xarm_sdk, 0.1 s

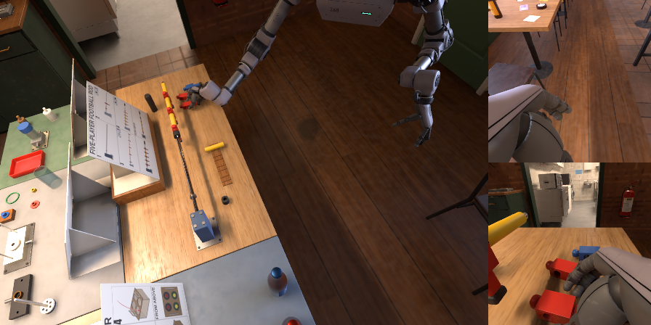R 407 -682 870, 35 -50 -79, -82 -58 0, 44, tips 15 17 125, 23 76 126, 5 76 125, -11 40 66, -27 37 59. L 301 345 915, 29 -42 -86, -35 -88 31, 96, tips 15 12 123, 26 -105 124, 5 -106 125, -16 -106 122, -40 -102 103. Base. Camera 1223 150 1873, -47 -33 -82, -42 90 -11
right.set_servo_cartesian([407.2, -682.5, 870.2, 179.9, -37.8, -54.6])
right.set_gripper_position(388)
right.move_thumb(15.2, 17.3, 124.6)
right.move_index(23.1, 76.1, 125.5)
right.move_middle(5.0, 76.2, 125.2)
right.move_ring(-11.3, 39.7, 65.7)
right.move_little(-27.0, 37.3, 59.3)
left.set_servo_cartesian([301.1, 345.4, 914.8, 160.0, -23.8, -13.4])
left.set_gripper_position(850)
left.move_thumb(15.0, 12.0, 123.1)
left.move_index(25.9, -105.5, 124.4)
left.move_middle(5.0, -106.2, 125.3)
left.move_ring(-16.1, -106.4, 121.7)
left.move_little(-39.7, -102.1, 103.2)
base.move(0.0, 0.0, 0.0)

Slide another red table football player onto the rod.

right.set_servo_cartesian([406.9, -682.2, 870.2, 180.0, -37.8, -54.6])
right.set_gripper_position(347)
right.move_thumb(15.2, 21.3, 124.6)
right.move_index(23.1, 72.1, 125.5)
right.move_middle(5.0, 73.2, 125.2)
right.move_ring(-11.6, 40.3, 65.5)
right.move_little(-27.4, 37.3, 58.7)
left.move_thumb(15.0, 11.9, 123.1)
left.move_index(25.9, -105.4, 124.4)
